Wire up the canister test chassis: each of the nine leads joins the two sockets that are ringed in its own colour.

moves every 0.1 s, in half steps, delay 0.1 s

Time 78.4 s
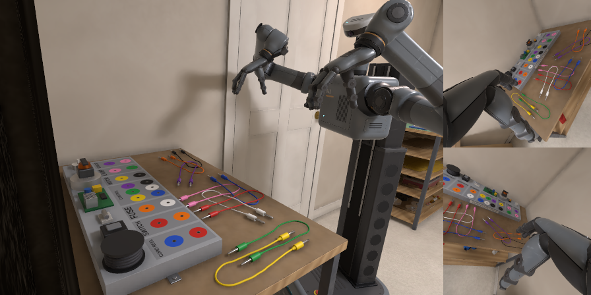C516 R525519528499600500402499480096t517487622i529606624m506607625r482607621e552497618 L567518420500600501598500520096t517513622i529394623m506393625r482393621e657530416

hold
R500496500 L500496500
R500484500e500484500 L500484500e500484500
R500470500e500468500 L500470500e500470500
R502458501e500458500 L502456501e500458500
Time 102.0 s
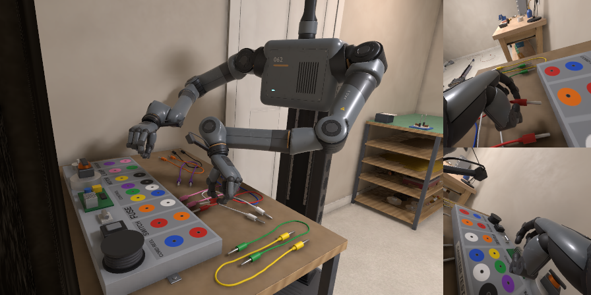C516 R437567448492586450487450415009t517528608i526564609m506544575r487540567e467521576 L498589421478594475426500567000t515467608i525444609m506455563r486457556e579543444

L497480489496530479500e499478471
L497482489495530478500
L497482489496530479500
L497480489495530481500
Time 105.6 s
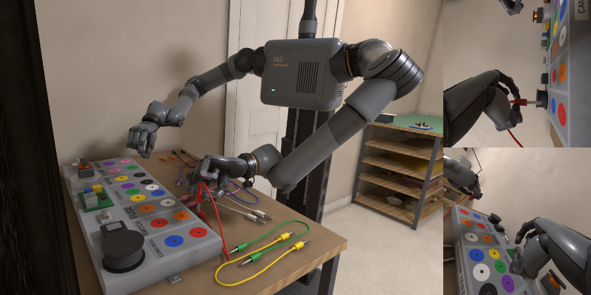C516 R437567448492586450487450415009t517528608i526564609m506544575r487540567e467521576 L487569389456543421585548479000t515466607i525444609m506455563r486457556e594500408

L497518486494510499500
L497510493
hold
hold
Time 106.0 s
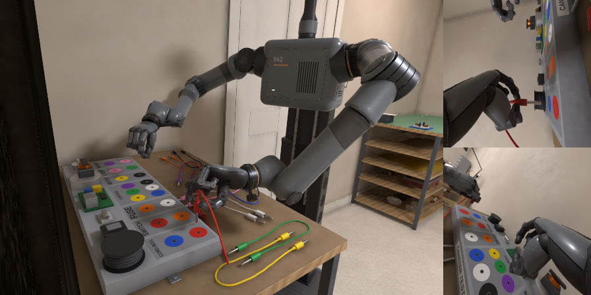C516 R437568448492586450487450415009t517528608i526564609m506544575r487540567e467521576 L486573386450539423583546469000t515466607i525444609m506455563r486457556e593501409

hold
hold
L504510498501500498500
L504518498
L504520498500500496500
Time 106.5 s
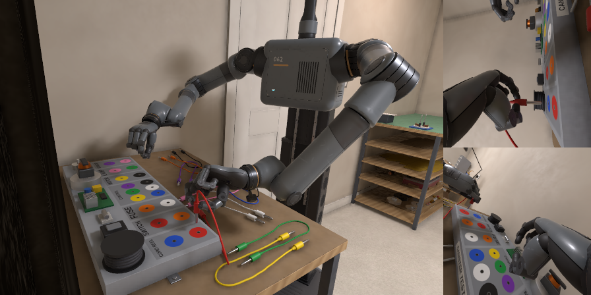C516 R437567448492586450487450415009t517528608i526564609m506544575r487540567e467521576 L486574386450540423584546470000t515466607i525444609m506455563r486457556e593502409

L504516498500500496500
L503514499
L502510501
L502510501
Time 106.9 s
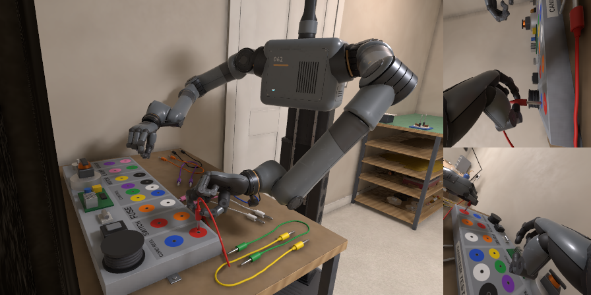C516 R437567448492586450487450415009t517528608i526564609m506544575r487540567e467521576 L487578386451541423585544470000t515466607i525444609m506455563r486457556e592503410

L500510500
L500512500
L500510500
hold
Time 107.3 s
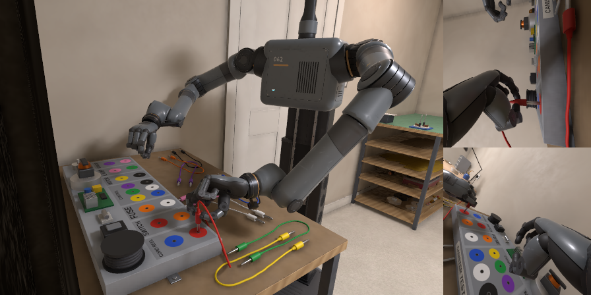C516 R437567448492586450487450415009t517528608i526564609m506544575r487540567e467521576 L487580386451541423585544470000t515466607i525444609m506455563r486457556e592505410

hold
hold
L501500503497500501500
L502500504495500504500e492502502
L501506503
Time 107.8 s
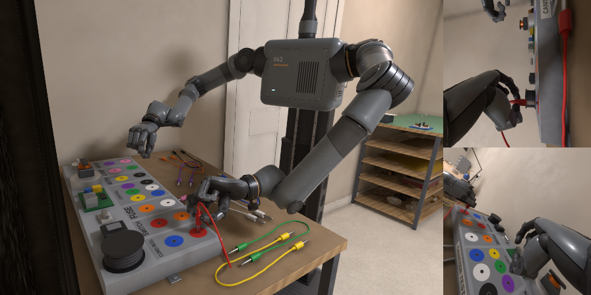C516 R437567448492586450487450415009t517528608i526564609m506544575r487540567e467521576 L487580386451541423585544469000t515466607i525444609m506455563r486457556e592506410

L499510502500500500500
L500512500510498495500
L501512498520498491500i499508496
L501512498525498490500t504489495i499510495r500500501
